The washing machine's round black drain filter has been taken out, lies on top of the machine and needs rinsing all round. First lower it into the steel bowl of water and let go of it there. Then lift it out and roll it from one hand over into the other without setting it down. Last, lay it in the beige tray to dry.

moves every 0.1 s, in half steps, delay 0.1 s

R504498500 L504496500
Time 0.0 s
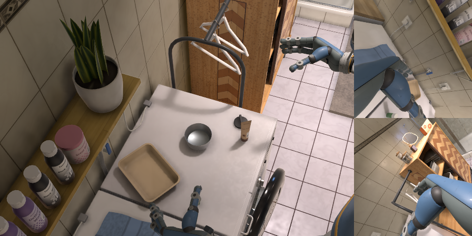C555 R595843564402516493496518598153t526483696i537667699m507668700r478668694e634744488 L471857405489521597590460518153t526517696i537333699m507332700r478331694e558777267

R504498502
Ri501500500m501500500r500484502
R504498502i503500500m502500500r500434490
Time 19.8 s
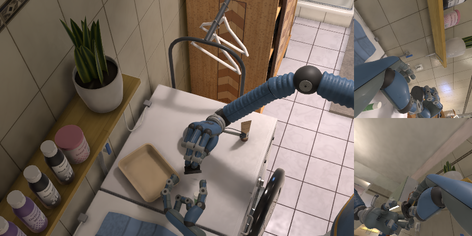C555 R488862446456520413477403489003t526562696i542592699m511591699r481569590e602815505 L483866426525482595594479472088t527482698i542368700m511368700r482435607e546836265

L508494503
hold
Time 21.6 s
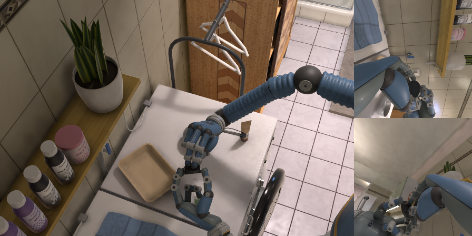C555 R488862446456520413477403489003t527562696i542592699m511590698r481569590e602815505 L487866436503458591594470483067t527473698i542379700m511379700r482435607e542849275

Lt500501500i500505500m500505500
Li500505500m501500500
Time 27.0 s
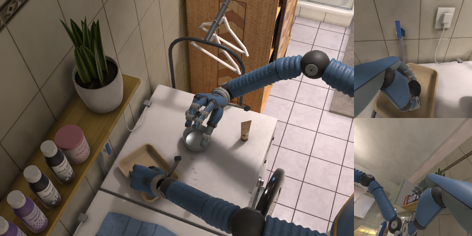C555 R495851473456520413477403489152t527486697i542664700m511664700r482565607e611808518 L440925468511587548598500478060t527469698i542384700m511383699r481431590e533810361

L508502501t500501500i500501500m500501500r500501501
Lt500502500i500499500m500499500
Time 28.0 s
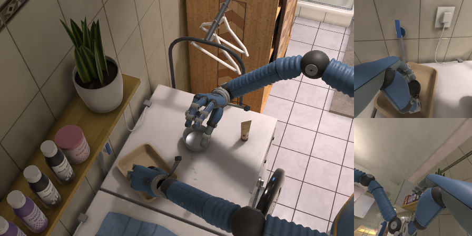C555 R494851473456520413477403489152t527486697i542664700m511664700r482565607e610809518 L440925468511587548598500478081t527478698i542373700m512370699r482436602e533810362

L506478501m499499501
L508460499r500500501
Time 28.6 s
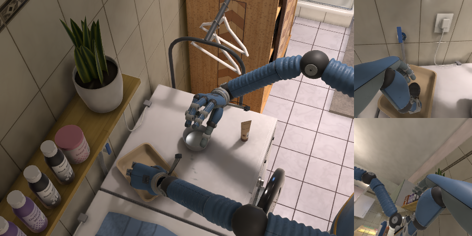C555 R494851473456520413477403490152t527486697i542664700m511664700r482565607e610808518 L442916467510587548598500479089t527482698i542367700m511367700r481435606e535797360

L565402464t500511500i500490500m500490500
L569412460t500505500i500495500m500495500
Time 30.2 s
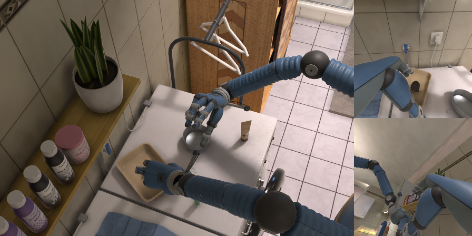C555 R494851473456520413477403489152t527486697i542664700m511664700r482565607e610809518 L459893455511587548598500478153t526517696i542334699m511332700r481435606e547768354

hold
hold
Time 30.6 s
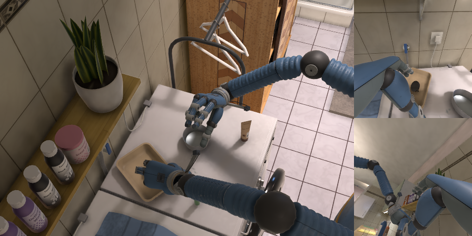C555 R494851473456520413477403489152t527486697i542664700m511664700r482565607e610809518 L459893455511587548598500478153t526517696i542334699m511332700r481435606e547768354

hold
hold
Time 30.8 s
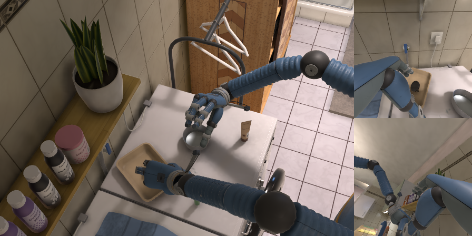C555 R494851473456520413477403489152t527486697i542664700m511664700r482565607e610809518 L459893455511587548598500478153t526517696i542334699m511332700r481435606e547768354

hold
hold
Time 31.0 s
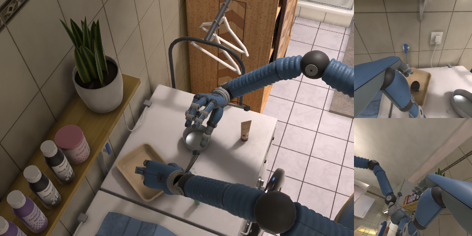C555 R494851473456520413477403489152t527486697i542664700m511664700r482565607e610809518 L459893455511587548598500478153t526517696i542334699m511332700r481435606e547768354

hold
hold
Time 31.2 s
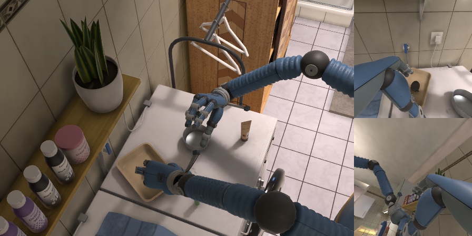C555 R494851473456520413477403489152t527486697i542664700m511664700r482565607e610809518 L459893455511587548598500478153t526517696i542334699m511332700r481435606e547768354

done
